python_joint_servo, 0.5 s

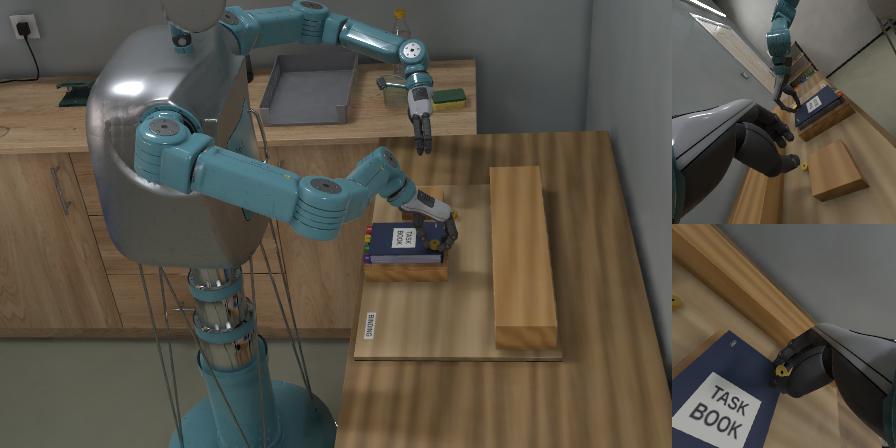R joints 78 17 -102 92 35 -73 95, 507 -38 932, 0 1 -100, 100 -7 0, 14, tips 15 32 125, 23 60 126, 6 62 125. L joints 61 59 -72 85 132 -54 -79, 475 235 1002, 7 -33 -94, -19 92 -34, 21, tips 15 -29 124, 24 -65 126, 6 -65 125. Torso joints 400. Base. Camera 599 -1634 2138, -15 80 -58, 99 11 -10
right.servo_j([1.353, 0.300, -1.784, 1.613, 0.609, -1.278, 1.652])
right.gripper.move(0.014)
right.move_thumb(0.015, 0.032, 0.125)
right.move_index(0.023, 0.060, 0.126)
right.move_middle(0.006, 0.062, 0.125)
left.servo_j([1.073, 1.036, -1.257, 1.481, 2.302, -0.934, -1.380])
left.gripper.move(0.021)
left.move_thumb(0.015, -0.029, 0.124)
left.move_index(0.024, -0.065, 0.126)
left.move_middle(0.006, -0.065, 0.125)
torso.move(0.400)
base.move(0.000, 0.000, 0.000)

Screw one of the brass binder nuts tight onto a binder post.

right.servo_j([1.232, -0.081, -1.561, 1.041, 0.722, -1.850, 2.292])
right.gripper.move(0.000)
right.move_thumb(0.016, 0.047, 0.120)
right.move_index(0.022, 0.051, 0.123)
right.move_middle(0.006, 0.054, 0.122)
left.servo_j([1.071, 1.036, -1.258, 1.482, 2.302, -0.933, -1.381])
left.move_thumb(0.015, -0.028, 0.124)
left.move_index(0.023, -0.065, 0.126)
left.move_middle(0.006, -0.064, 0.125)
